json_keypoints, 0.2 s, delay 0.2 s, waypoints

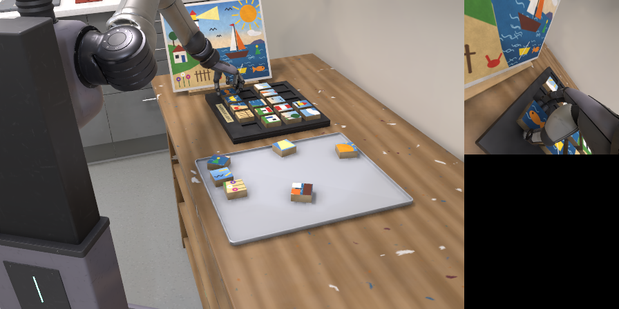R 595 -202 35, -1 -1 -100, 51 -86 0, 42, tips 12 10 105, 20 65 105, 5 65 105, -8 36 47. Base. Camera -721 -599 610, 83 25 -51, 26 -96 -5
{"arm": {"points": [595.9, -201.4, 154.7, 579.1, -175.6, 34.6, 611.2, -229.2, 34.8], "thumb": [11.9, 10.2, 104.6], "index": [20.2, 64.9, 105.2], "middle": [5.1, 65.3, 104.8], "ring": [-8.3, 35.9, 47.3]}, "base": [0.0, 0.0, 0.000]}

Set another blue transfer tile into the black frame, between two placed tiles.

{"arm": {"points": [591.4, -202.7, 180.2, 572.3, -173.0, 60.0, 609.0, -234.4, 60.3], "thumb": [11.9, 7.2, 104.6], "index": [20.0, 70.7, 105.2], "middle": [5.1, 71.2, 105.0], "ring": [-8.3, 34.9, 51.3]}, "base": [0.5, 0.3, 0.001]}
